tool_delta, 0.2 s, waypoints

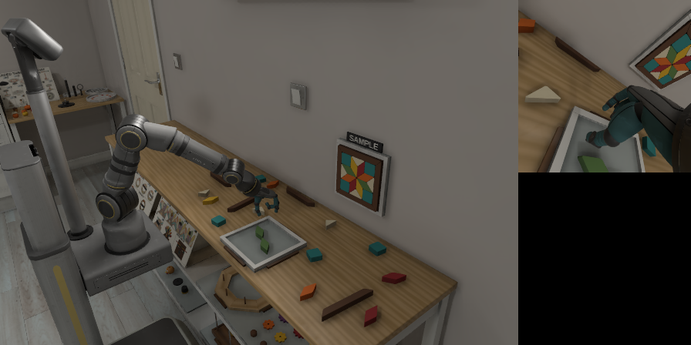R -6 700 1118, 0 100 7, 96 -2 27, 30, tips 13 10 104, 13 69 105, 6 36 62. Base. Camera 764, -2 44 90, 100 5 0

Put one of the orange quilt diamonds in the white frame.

R563525505498503520501t500500500i500500500m500500500 B500500500
